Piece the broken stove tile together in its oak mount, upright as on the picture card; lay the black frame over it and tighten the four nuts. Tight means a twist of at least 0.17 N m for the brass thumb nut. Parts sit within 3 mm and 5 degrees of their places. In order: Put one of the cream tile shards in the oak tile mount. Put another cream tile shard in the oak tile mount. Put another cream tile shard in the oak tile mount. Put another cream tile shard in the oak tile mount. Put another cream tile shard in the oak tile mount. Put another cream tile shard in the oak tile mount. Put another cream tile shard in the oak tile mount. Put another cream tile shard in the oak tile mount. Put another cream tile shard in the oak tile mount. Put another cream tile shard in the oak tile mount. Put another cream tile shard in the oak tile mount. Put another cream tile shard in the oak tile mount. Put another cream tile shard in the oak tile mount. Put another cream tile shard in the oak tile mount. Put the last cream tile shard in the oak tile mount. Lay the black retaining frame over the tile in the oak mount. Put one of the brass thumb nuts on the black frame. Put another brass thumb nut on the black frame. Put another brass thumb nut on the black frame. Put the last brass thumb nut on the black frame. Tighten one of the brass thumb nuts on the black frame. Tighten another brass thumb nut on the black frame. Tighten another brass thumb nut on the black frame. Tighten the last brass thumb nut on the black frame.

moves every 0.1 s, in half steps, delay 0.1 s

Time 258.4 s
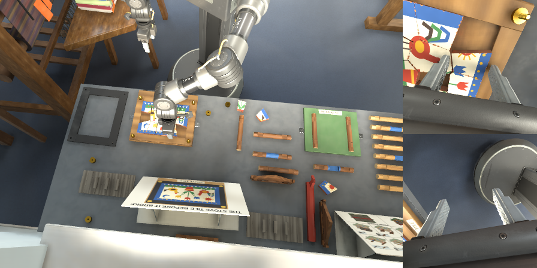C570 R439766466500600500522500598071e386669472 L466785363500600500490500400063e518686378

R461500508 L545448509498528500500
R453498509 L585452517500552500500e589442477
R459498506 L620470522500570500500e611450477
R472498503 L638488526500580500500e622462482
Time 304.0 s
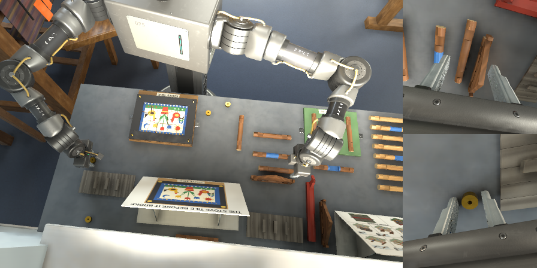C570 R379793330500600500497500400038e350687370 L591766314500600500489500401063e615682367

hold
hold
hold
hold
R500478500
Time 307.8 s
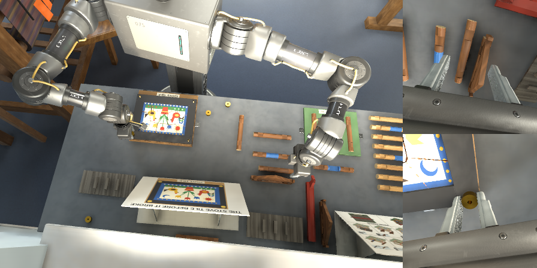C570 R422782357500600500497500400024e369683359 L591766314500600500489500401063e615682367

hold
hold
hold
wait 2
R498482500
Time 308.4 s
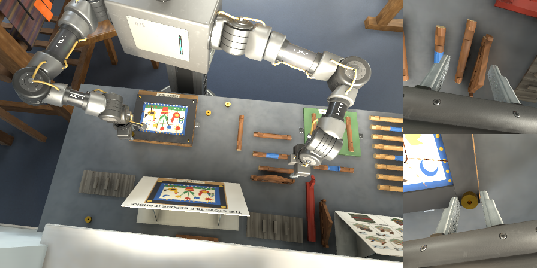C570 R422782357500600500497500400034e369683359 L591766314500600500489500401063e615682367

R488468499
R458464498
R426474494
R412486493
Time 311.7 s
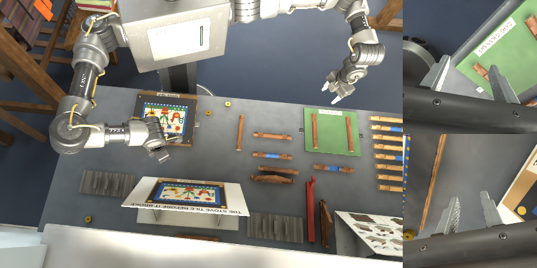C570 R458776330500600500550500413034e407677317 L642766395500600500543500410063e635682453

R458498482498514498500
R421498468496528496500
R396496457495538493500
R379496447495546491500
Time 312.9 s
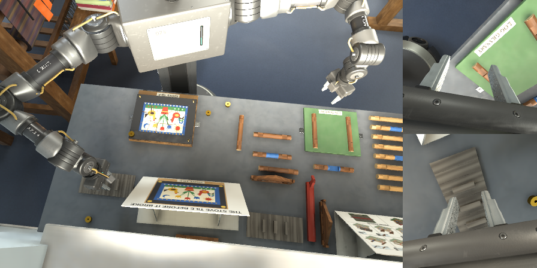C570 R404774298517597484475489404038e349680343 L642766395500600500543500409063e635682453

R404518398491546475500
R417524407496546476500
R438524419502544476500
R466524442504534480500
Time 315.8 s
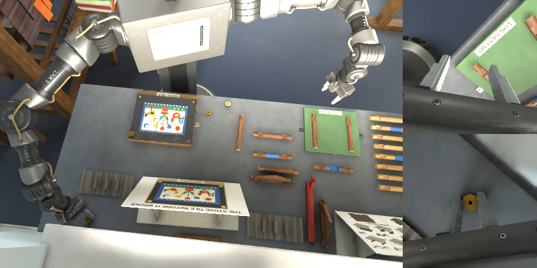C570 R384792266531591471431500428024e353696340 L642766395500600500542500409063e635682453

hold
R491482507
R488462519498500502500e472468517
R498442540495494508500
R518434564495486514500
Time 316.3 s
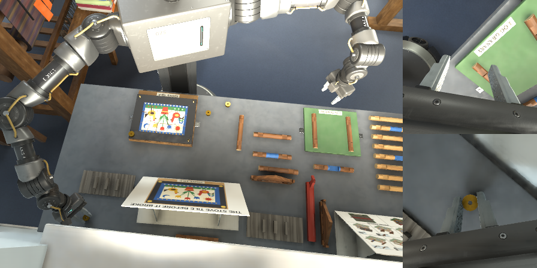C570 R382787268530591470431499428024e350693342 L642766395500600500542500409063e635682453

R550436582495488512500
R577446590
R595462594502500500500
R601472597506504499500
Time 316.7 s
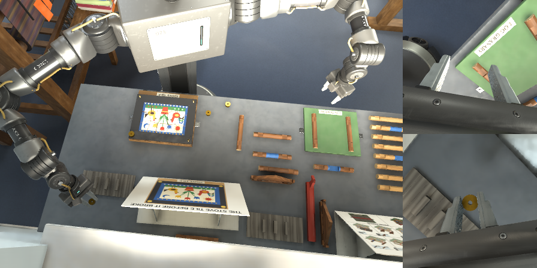C570 R393775284526591469435492424024e342686350 L642766395500600500543500409063e635682453

R605484595506508499500
R609492596506508499500e532492465
R613500592506506499500e552492449
R614502588506504501500
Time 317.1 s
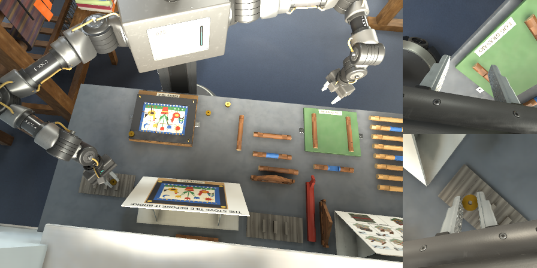C570 R414773303525592471432495427024e344685348 L642766395500600500542500409063e635682453

R616504582504504498500
R616502580504504498500
R619502579504502498500e633496415
R619504577504500498500e653494419
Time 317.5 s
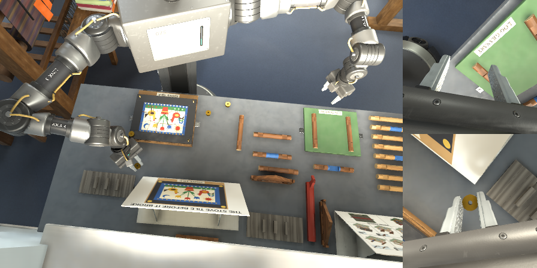C570 R437773319525593472430498429024e360685334 L642766395500600500542500409063e635682453

R621506577502500498500e676496428
R619506579e697496442
R618502581498500496500e711492461
R612498580e717486484
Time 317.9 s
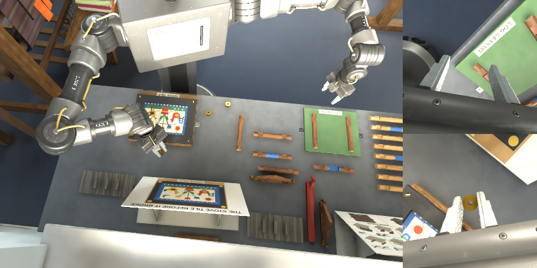C570 R461774334526593473430499429024e394684319 L642766395500600500542500409063e635682453

R601496577496498496500e704484507
R584494567494498495500e678482526
R559494550e635472532
R539496534498500496500e597466530
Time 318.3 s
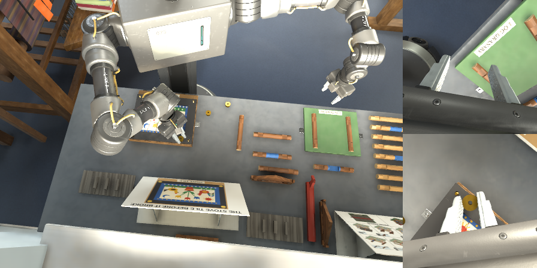C570 R480773349529591471431499428024e434681319 L642766395500600500543500409063e635682453

R518500518e550474519
Re519486508
hold
hold
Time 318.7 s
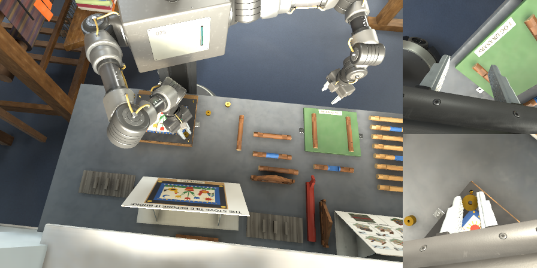C570 R484773352530591471430500428024e447676323 L642766395500600500542500409063e635682453

hold
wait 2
R502500496
R505502492
R507504493
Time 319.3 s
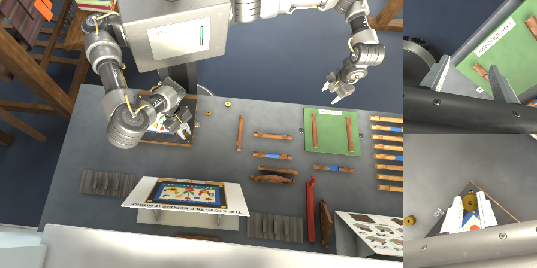C570 R484773352530591471431500428024e447676323 L642766395500600500542500409063e635682453

R507506493
R509508495
R507508493
R507508495
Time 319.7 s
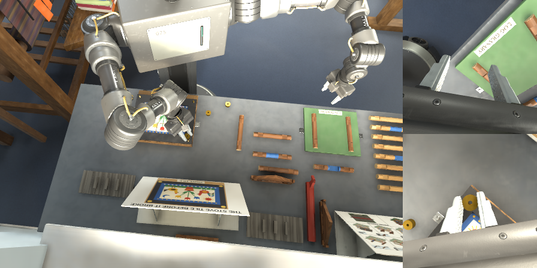C570 R485774350530591471430500428024e445678322 L642766395500600500542500409063e635682453

R505508494
R504510498
R502512498
R500512500
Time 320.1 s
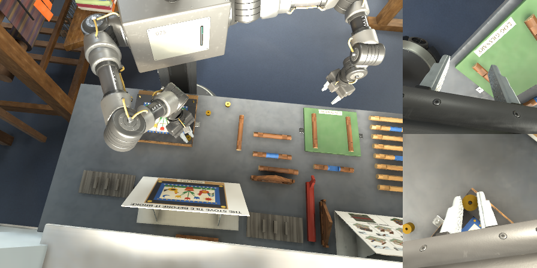C570 R487776349530591471430500428024e444680322 L642766395500600500542500409063e635682453

R498512500
R498512500
R500512500
R500508500
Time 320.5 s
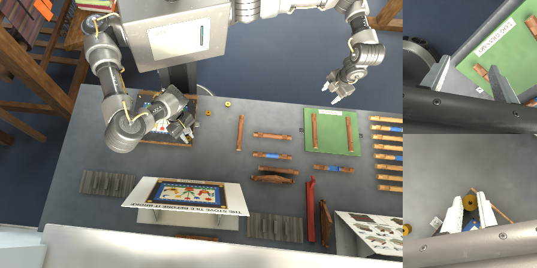C570 R487779349530591471431500428024e443683321 L642766395500600500542500409063e635682453

R500506500
R500500500
hold
hold
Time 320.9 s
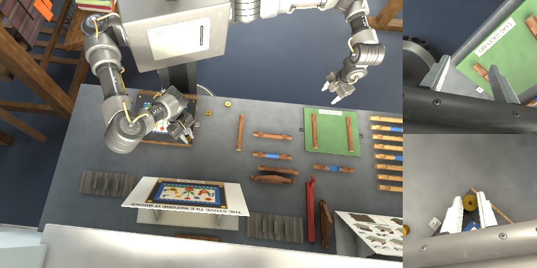C570 R487780349530591471430500428024e443684321 L642766395500600500542500409063e635682453

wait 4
R502502500
R502504500
R502506500
R502506500
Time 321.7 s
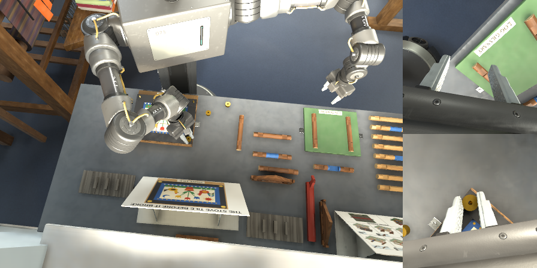C570 R487780349530591471430500428024e443684321 L642766395500600500542500409063e635682453

hold
R502502500
R502502500
R502504500
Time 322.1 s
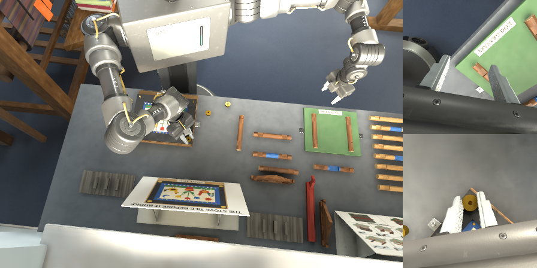C570 R486781349530591471431500428024e443685321 L642766395500600500542500409063e635682453

R502506500
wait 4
R500506500
hold
hold
hold
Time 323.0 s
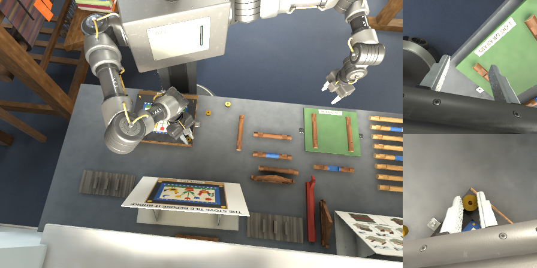C570 R486781349530591471431500428024e443685321 L642766395500600500542500409063e635682453

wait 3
R500504498
R498504500
R498506500
R498506502
R500506502
R500506502500500500500
R502506504
R502506502
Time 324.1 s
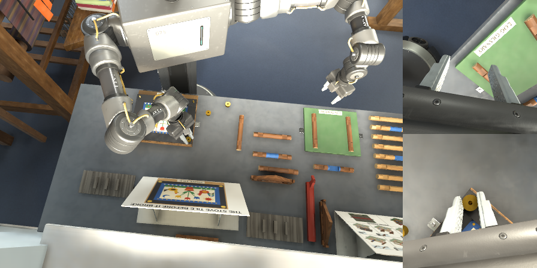C570 R486781349530591470431500428024e443685321 L642766395500600500542500409063e635682453

R504506500
hold
R504504500
R504504498
R504506496
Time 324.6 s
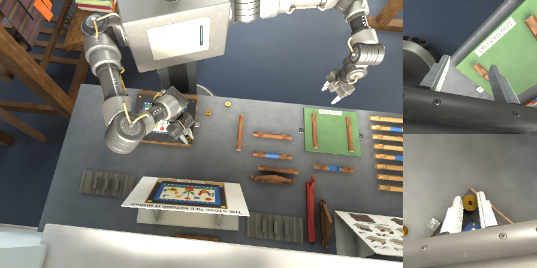C570 R486781349530591470430500428024e443685321 L642766395500600500542500409063e635682453

R502506496
hold
R501504494
R501506494
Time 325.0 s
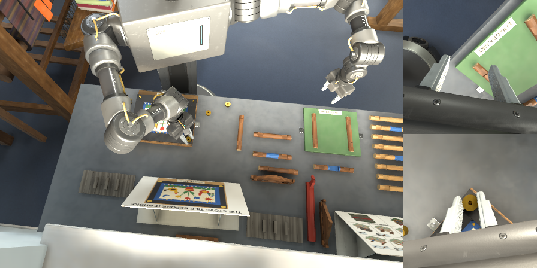C570 R486781349530591471431500428024e443685321 L642766396500600499542500409063e635682453

R498506496
hold
R496506496
R496506498
R494506499
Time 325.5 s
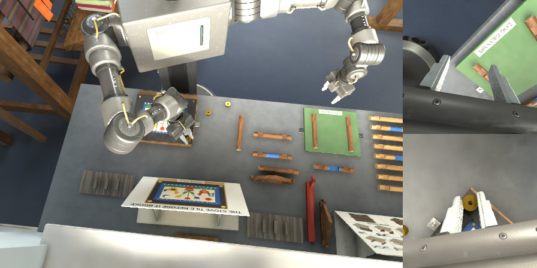C570 R486781349531591471431500428024e442686321 L642766396500600500543500409063e635682453

R496506500
R496506502
R496506504
hold
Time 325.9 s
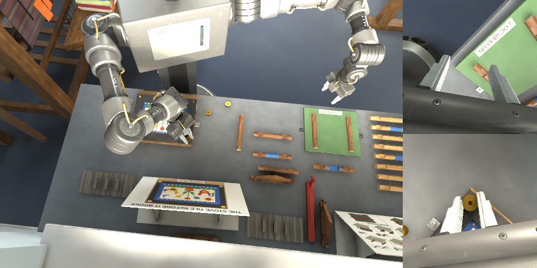C570 R486781349531590470431500428024e442686321 L642766395500600500543500409063e635682453

R497508506
R499506506
hold
R501506508
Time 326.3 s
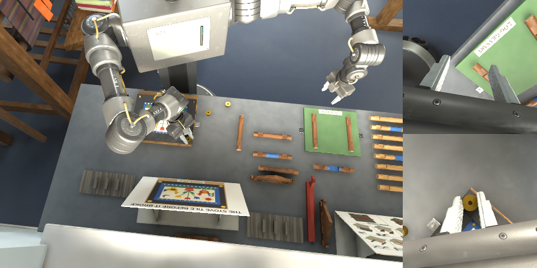C570 R486781349531590470430500428024e443686321 L642766395500600500542500409063e635682453

R503506506
R505506507
hold
R508504505
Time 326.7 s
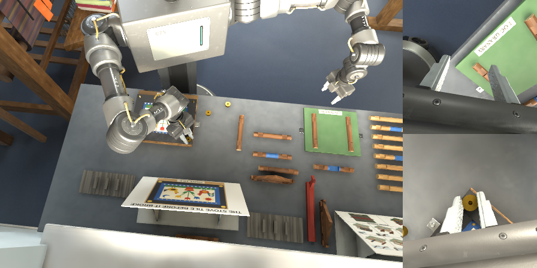C570 R486781349530590470430499428024e444685322 L642766395500600500542500409063e635682453

R510504503
R510506503
R510504501
R506504501
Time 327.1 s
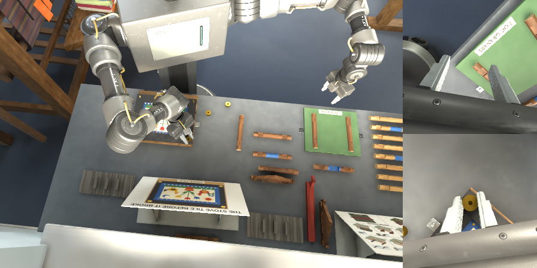C570 R486781349529591470430499428024e444685322 L641765395500600500542500409063e635682453

R502504500500502498500
R500506500
R496506500500502498500
R494506499502502498500
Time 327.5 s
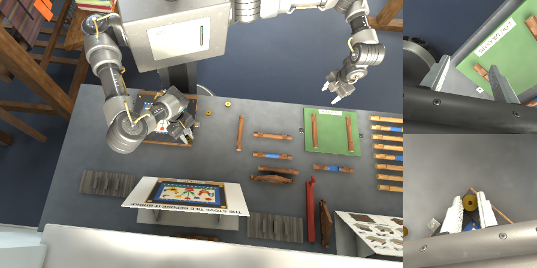C570 R486781349530591470430499429024e444685322 L642766396500600500543500409063e635682453

hold
hold
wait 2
R494506497
R492506497
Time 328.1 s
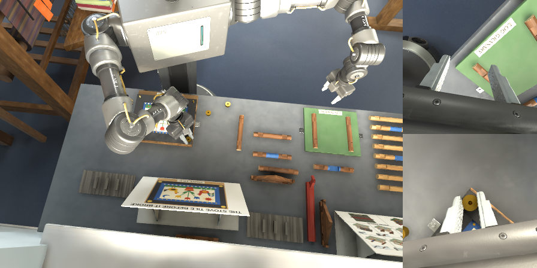C570 R486781349531590470430500429024e443686321 L642766396500600500543500410063e635682453

R490506497500500502500
R488506495
R486506495
R484508494
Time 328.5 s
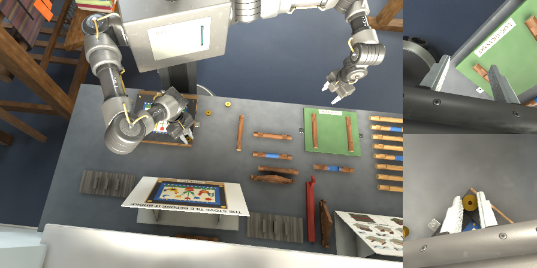C570 R486781349531590470430501429024e442686321 L642766396500600500543500409063e635682453

R498500500500500500500
hold
hold
hold
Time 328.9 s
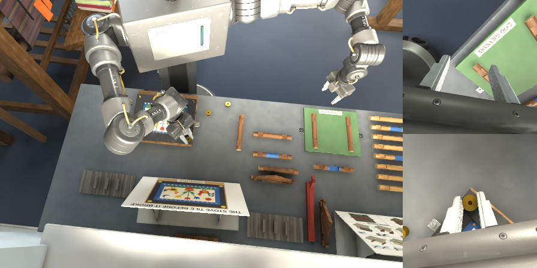C570 R486781349531590470430501429024e442686321 L642766395500600500542500409063e635682453

hold
R496500500500500500515
R496500500500500500510
hold
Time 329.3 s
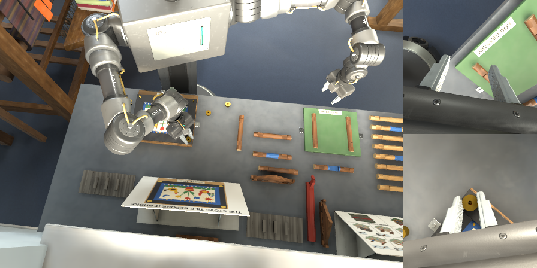C570 R486781349532590470430501429024e442686321 L642766395500600500542500409063e635682453

hold
R500500500
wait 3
R500500500
R500498500 L498498500
R496486504 L486494495
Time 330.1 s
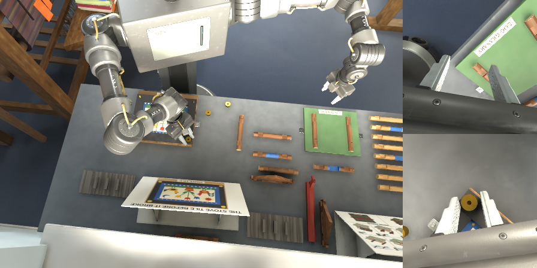C570 R486781349531590470430501429034e442686321 L642766395500600500542500409063e635682453

R491472509 L471486489
R496468504 L446474478
R504474496 L425464470
R507486493 L407456464
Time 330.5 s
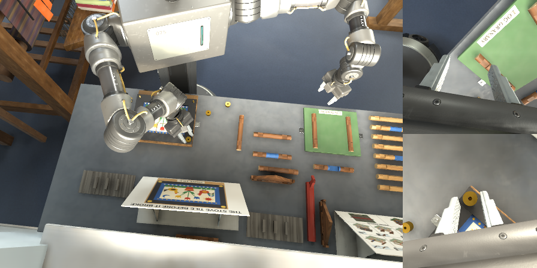C570 R485776350531590470430501429034e443682321 L634762393500600499542499409063e635681452

L401454462e497460447
L409458464e496460443
L423464470e495464449
L442474480502500502500
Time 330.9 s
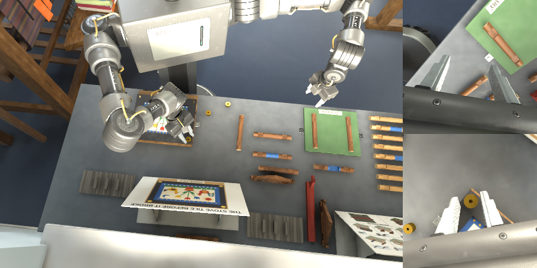C570 R486775349531590470430501429034e443680321 L616754385501600499542499409063e634674442

L461484486
L481492492
hold
hold
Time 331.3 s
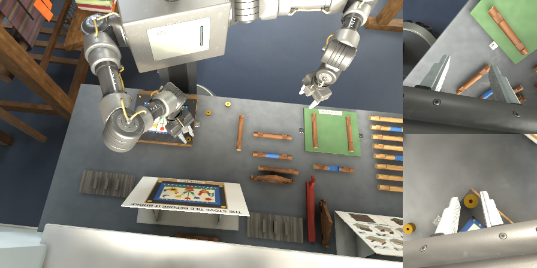C570 R486775349531590470430501429034e443680321 L609751383500600500543500409063e634671436

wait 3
R498500500
hold
R498500500
hold
hold
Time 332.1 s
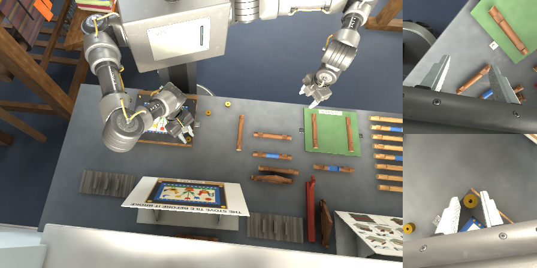C570 R486775349531590470430501429034e443680321 L610751383500600500542500409063e634671436

B500500499
B499500493
B498500485
L498498500 B496500476
L496498498 B495500467
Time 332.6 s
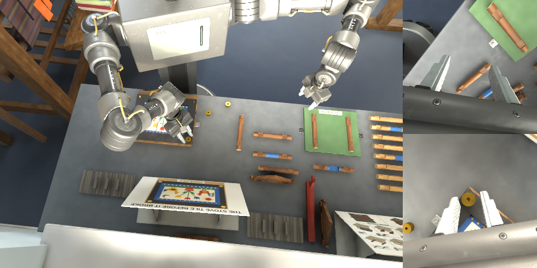C570 R484775349531590470428501430034e440680322 L608751380500600500541500409063e633671433

B494500459
R498500500 B493500452
R498500500 B492500446
B491501439
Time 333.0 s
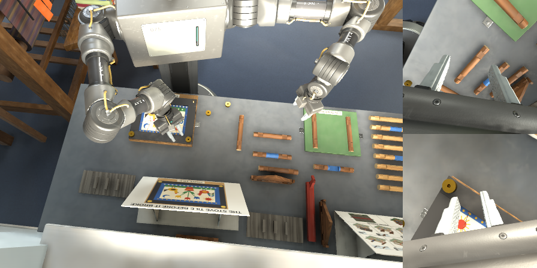C570 R472775351527590466421501439034e426680329 L599751367500600500530500405063e630670417

L498498500 B491501433
B490501429
R498500500 B489501425
L498500500 B488501422
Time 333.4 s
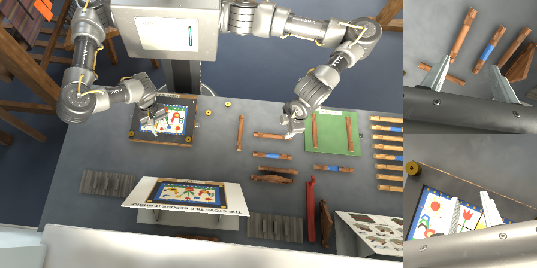C570 R453775357520590462410501456034e403680345 L581751348500600500510500401063e621670390

R498500502500502500500 B488501420
B488501418
B488501417
B488501417
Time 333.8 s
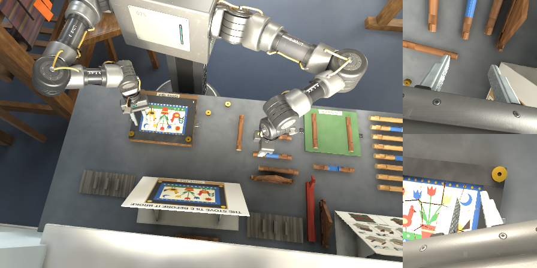C570 R431775369510590458402501479034e380680370 L553751330500600500486500401063e603670361

B488501418
B489501421
B489501424
B489501427
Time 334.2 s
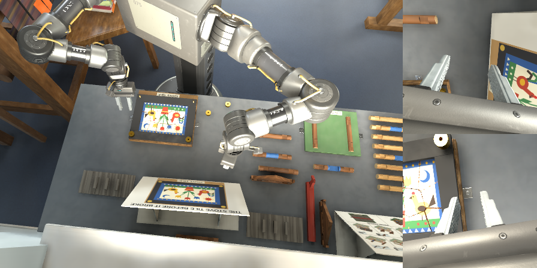C570 R413775387499590457400501504034e364680400 L522751319500600500462500407063e577670337

B490501431
R502498500 B491501437
B492501444
L502500500 B493501450
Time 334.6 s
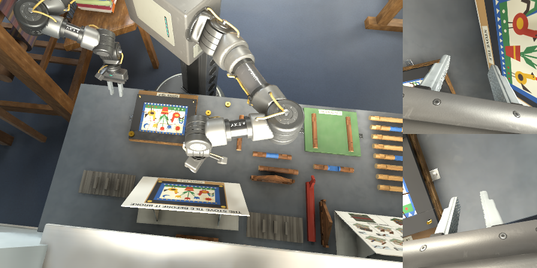C570 R402775405490590458403501525034e357680427 L494751316500600500444500417063e552670322

B494501457
L502500500 B495501465
L502500500 B496500473
R500500498500498500500 B497500481
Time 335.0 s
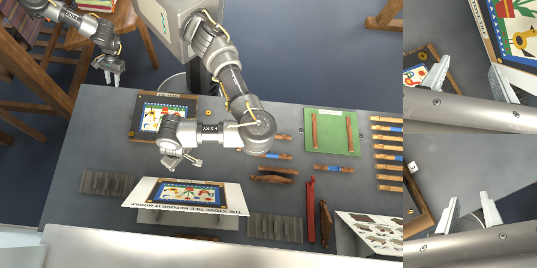C570 R397775417485590460407501537034e355680446 L476751317500600500433500425063e535670315

L502500498 B498500489
R502500498 L502500498 B497500499
B488500514
B475500532
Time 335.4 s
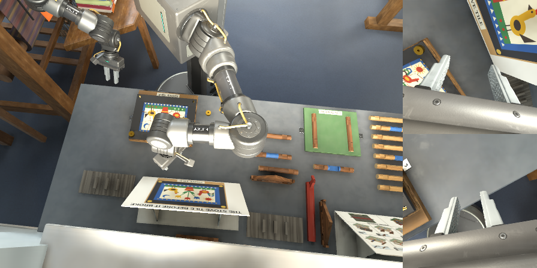C570 R396775421484590460408501540034e355680452 L472751318500600500431500428063e531671314

L510498503 B462499549
L514496505 B453497563
R506496503 B447497570
L504498502 B445496569
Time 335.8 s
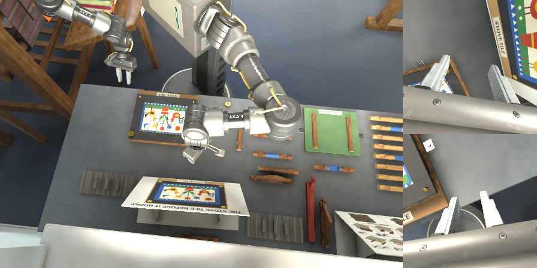C570 R414775419489590458404501528034e369680445 L503751327501600500440501420063e561671331

R498500500 B449497563
B456497554
R496502500 B466498541
L494500497 B479499525
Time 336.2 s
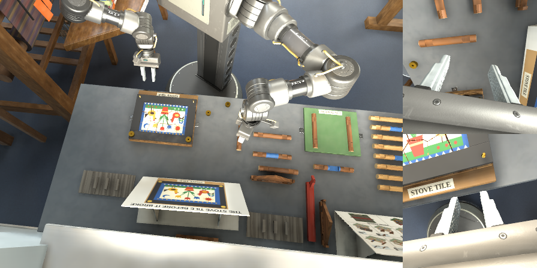C570 R442775422497590457400501510034e392680438 L546751348500600500456500410063e602671363

B493499510
R492504497 L488502495 B500499512
B501499527
L502500500 B500499544
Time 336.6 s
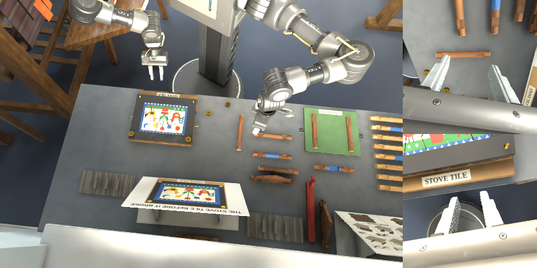C570 R448775423499590457400501504034e399680436 L556751354500600500462500408063e612671372

R508496503 L512500505 B500499557
L510500505 B500499565
R500500498 B500499569
R498502498 B500499566
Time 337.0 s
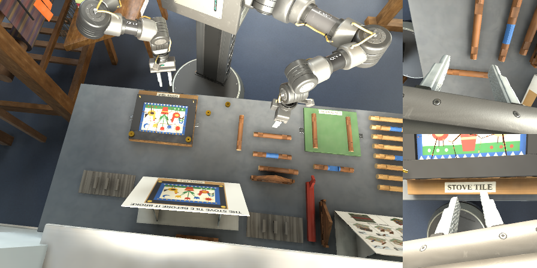C570 R461775414506590457401501488034e410680419 L579751364500600500477500403063e631671390

L498498500 B500499560
B500499551
B500499536
R496500500 B500499520
